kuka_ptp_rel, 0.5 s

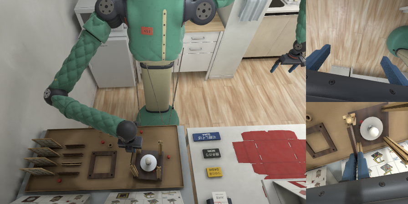R joints 52 38 -64 112 59 -99 68, 690 -114 290, 5 0 -100, 6 100 0, 5. L joints 26 127 -91 114 115 -28 -29, 150 848 316, 0 0 -100, 0 -100 0, 110. Torso joints 943. Base. Camera 983 24 1146, -57 -4 -82, -2 100 -3

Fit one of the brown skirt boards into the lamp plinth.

R: PTP_REL {A1 -0.40, A2 -0.22, A3 -0.21, A4 -0.75, A5 0.37, A6 -0.01, A7 -0.33}
R: GRIP(0.1)
